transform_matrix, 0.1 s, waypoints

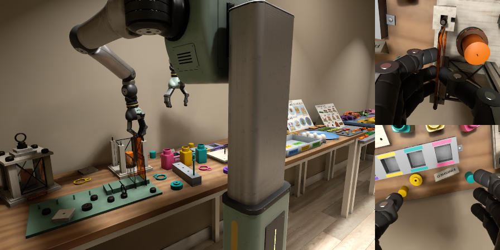R 505 -197 328, 0 0 -100, 27 96 0, 84, tips 0 -51 145, 23 49 147, 0 51 147, -23 49 147. L 561 25 179, -1 -13 -99, 6 99 -13, 0, tips 0 9 144, 23 -6 146, 0 -6 146, -23 -5 146. Base. Camera -416 543 426, 74 -65 -18, -66 -75 -2
right matrix: -0.962 0.274 -0.003 0.505 0.274 0.962 0.003 -0.197 0.003 0.002 -1.000 0.328; gripper: 0.084; thumb: 0.000 -0.051 0.145; index: 0.023 0.049 0.147; middle: 0.000 0.051 0.147; ring: -0.023 0.049 0.147
left matrix: -0.998 0.061 -0.010 0.561 0.062 0.989 -0.131 0.025 0.002 -0.131 -0.991 0.179; gripper: 0.000; thumb: 0.000 0.009 0.144; index: 0.023 -0.006 0.146; middle: 0.000 -0.006 0.146; ring: -0.023 -0.005 0.146
base: 0.000 0.000 0.000

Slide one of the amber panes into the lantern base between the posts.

right matrix: -0.961 0.275 0.002 0.505 0.275 0.961 0.016 -0.197 0.002 0.016 -1.000 0.328; gripper: 0.085; thumb: 0.000 -0.052 0.145
left matrix: -0.998 0.055 -0.004 0.561 0.055 0.990 -0.133 0.025 -0.003 -0.133 -0.991 0.151; thumb: 0.000 -0.019 0.127; index: 0.023 0.009 0.139; middle: 0.000 0.010 0.137; ring: -0.023 0.013 0.136
